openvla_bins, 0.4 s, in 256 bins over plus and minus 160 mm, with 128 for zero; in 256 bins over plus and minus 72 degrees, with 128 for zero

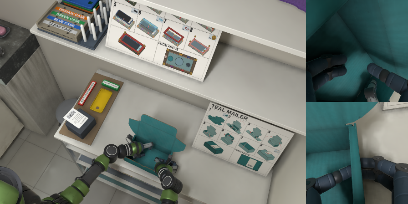R 82 319 1430, 27 -11 96, 89 40 -20, 6, tips 0 -12 126, 12 11 129, -12 12 129. L -30 263 1443, 52 22 82, 78 -51 -36, 33, tips 0 26 129, 12 -25 131, -12 -25 131. Base. Camera 1407, 5 -50 -87

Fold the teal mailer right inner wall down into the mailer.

128 129 130 128 128 129 8 128 127 130 128 130 128 128 129 128 128 128 128 128 128 128 81 128 128 128 128 128 128 128 128 128 128 128 128
